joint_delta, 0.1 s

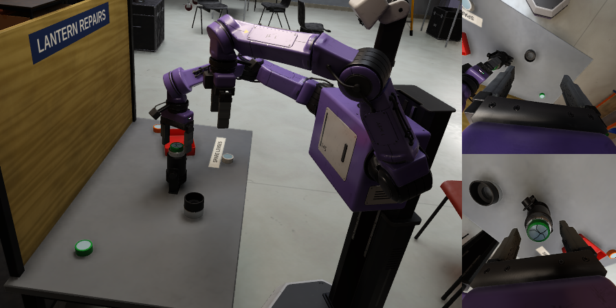R joints 108 38 76 81 -41 -109 -150, 576 -198 160, 0 0 -100, 72 -69 0, 80. L joints 152 -3 44 68 17 -108 76, 484 -1 352, 0 0 -100, 0 100 0, 94. Torso joints 678. Base. Camera 687 947 782, -22 -84 -49, -98 20 8

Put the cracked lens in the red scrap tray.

R498500499501497503500500
